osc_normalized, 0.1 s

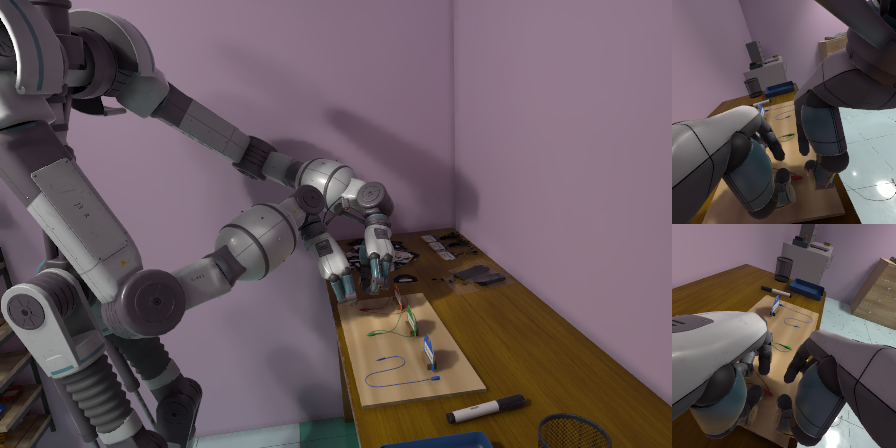R 560 70 44, 26 16 -95, 20 -97 -11, 10, tips 24 37 133, 26 79 135, 9 55 88. L 602 82 49, -24 -25 -94, -34 92 -16, 5, tips 24 -40 134, 27 -76 135, 9 -54 93. Base. Camera 622 -949 535, -8 96 -28, 99 6 -8

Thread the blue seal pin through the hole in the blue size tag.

[-0.009, -0.003, 0.014, 0.000, 0.000, 0.000, 0.80, 0.000, 0.000, 0.000, 0.000, 0.000, 0.000, 0.000, 0.000, 0.000, -0.003, 0.000, 0.005, 0.000, 0.000, 0.000, 0.92, 0.000, 0.000, 0.000, 0.000, 0.000, 0.000, 0.000, 0.000, 0.000, 0.000, 0.000, 0.000]
